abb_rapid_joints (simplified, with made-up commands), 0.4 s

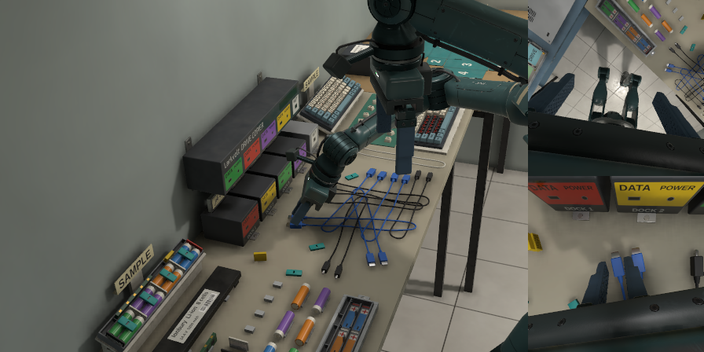R joints 69 61 -81 95 54 -62 55, 564 -358 34, 49 -10 -87, -20 -98 0, 23. L joints 148 10 -126 59 -32 105 -142, 455 102 465, 0 0 -100, 0 -100 0, 110. Torso joints 328. Base. Camera 650 893 915, -1 -85 -52, -100 6 -7
T_ROB_R: MoveAbsJ [68.7,60.7,-81.3,95.5,54.3,-61.9,54.6], v10, fine, tool0;
T_ROB_R: g_MoveTo 22.9;
T_ROB_L: MoveAbsJ [148.1,10.3,-126.1,59.3,-32.4,105.3,-142.1], v10, fine, tool0;
T_ROB_L: g_MoveTo 110.0;
Set_torso [327.7];
Set_base [0.0,0.0,0.0];

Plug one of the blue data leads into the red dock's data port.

T_ROB_R: MoveAbsJ [66.8,59.8,-81.8,94.0,52.7,-59.9,55.3], v50, fine, tool0;
Set_base [-0.1,-0.2,0.0];
